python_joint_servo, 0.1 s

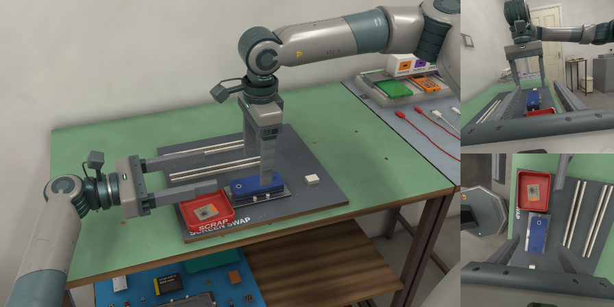R joints 105 37 -100 103 -79 86 -4, 601 -180 93, 0 0 -100, 93 -37 0, 90. L joints 60 22 -56 73 143 -73 101, 617 -55 132, -37 -93 0, -93 37 0, 85. Torso joints 618. Base. Camera 61 319 671, 63 -50 -60, -63 -78 -1
right.servo_j([1.828, 0.642, -1.747, 1.793, -1.375, 1.503, -0.063])
right.gripper.move(0.090)
left.servo_j([1.043, 0.383, -0.970, 1.269, 2.494, -1.275, 1.754])
left.gripper.move(0.085)
torso.move(0.618)
base.move(0.000, 0.000, 0.000)

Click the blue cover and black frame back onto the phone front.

right.servo_j([1.906, 0.632, -1.721, 1.759, -1.297, 1.568, -0.085])
left.servo_j([1.044, 0.383, -0.971, 1.270, 2.494, -1.275, 1.756])
